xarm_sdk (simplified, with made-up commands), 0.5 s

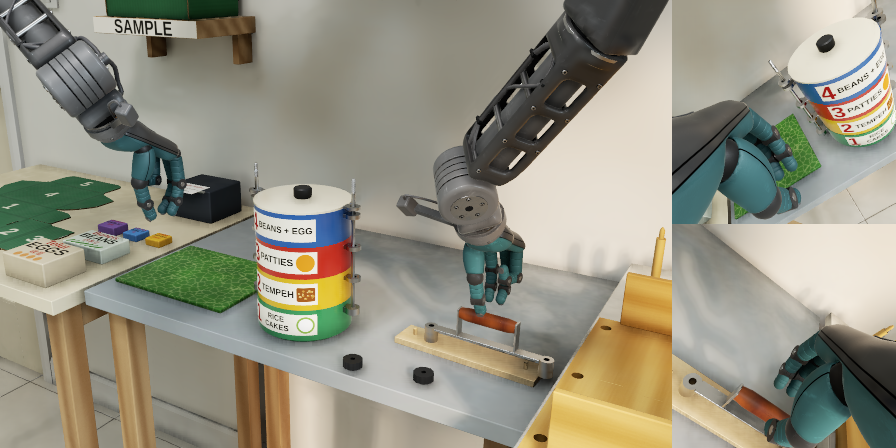R 88 -291 858, 2 -5 -100, 100 -6 2, 32, tips 15 24 124, 24 71 125, 6 71 125, -10 40 65. L -100 140 972, 0 0 -100, -100 0 0, 16, tips 15 -31 124, 24 -62 125, 6 -62 125, -10 -40 66. Base. Camera -814 -603 1294, 80 50 -33, 53 -85 0
right.set_servo_cartesian([88.5, -290.8, 858.3, 178.9, 3.0, 86.8])
right.set_gripper_position(281)
right.move_thumb(15.1, 24.3, 123.9)
right.move_index(23.5, 70.9, 125.2)
right.move_middle(6.2, 71.2, 124.7)
right.move_ring(-10.1, 40.1, 64.9)
left.set_servo_cartesian([-99.6, 140.2, 971.7, -180.0, 0.0, -90.2])
left.set_gripper_position(141)
left.move_thumb(14.8, -31.3, 124.5)
left.move_index(24.2, -62.4, 125.4)
left.move_middle(6.2, -61.9, 125.2)
left.move_ring(-9.9, -39.9, 65.9)
base.move(0.0, 0.0, 0.0)

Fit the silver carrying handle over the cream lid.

right.set_servo_cartesian([88.8, -289.3, 820.7, 178.9, 3.0, 86.7])
right.set_gripper_position(304)
right.move_thumb(15.0, 22.7, 124.2)
right.move_index(23.5, 70.7, 125.2)
right.move_middle(6.2, 71.0, 124.7)
right.move_ring(-9.7, 40.1, 66.2)
left.set_servo_cartesian([-99.5, 139.9, 971.7, -180.0, 0.0, -90.2])
left.set_gripper_position(139)
left.move_thumb(14.6, -30.9, 124.6)
left.move_index(24.5, -62.1, 124.7)
left.move_middle(6.2, -62.0, 125.1)
left.move_ring(-9.9, -39.9, 66.0)
